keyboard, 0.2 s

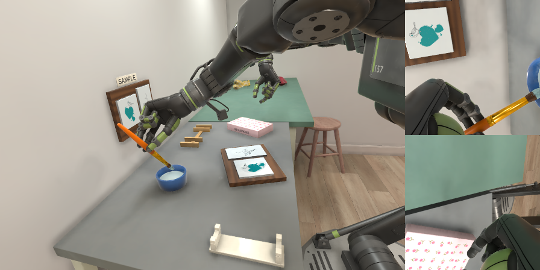R 207 222 889, -59 59 -55, 72 70 -3, 8, tips 15 30 125, 16 63 125, 7 44 75, -10 40 66, -22 39 59. L -152 203 471, -52 58 -63, 77 -1 -64, 8, tips 15 -35 125, 24 -57 125, 5 -58 125, -10 -43 56, -22 -42 51. Base. Camera 341, -4 38 93, 99 11 0

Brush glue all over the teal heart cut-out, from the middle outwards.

L> a1 f19 w3 x8
